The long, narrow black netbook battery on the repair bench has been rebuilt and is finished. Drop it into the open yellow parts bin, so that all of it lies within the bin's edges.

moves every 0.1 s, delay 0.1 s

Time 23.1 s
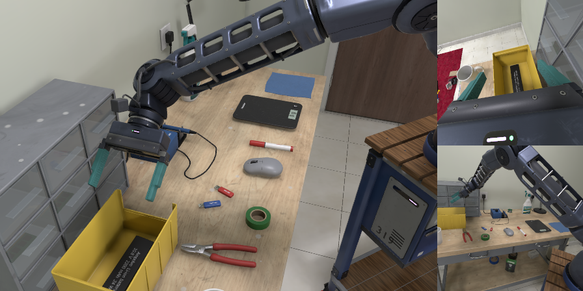C537 R457630384474558422405500531110e584542414

hold
hold
hold
hold
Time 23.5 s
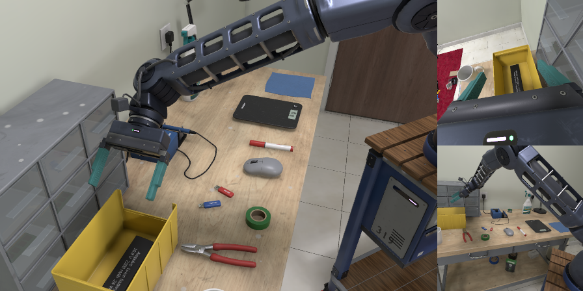C537 R457629384475558422405500531110e584542414

hold
hold
hold
hold
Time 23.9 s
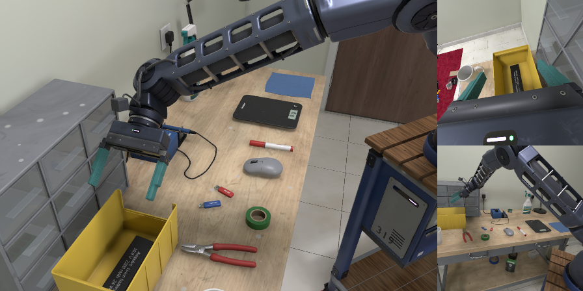C537 R457629384475558422405500531110e584542414

hold
hold
hold
hold
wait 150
done
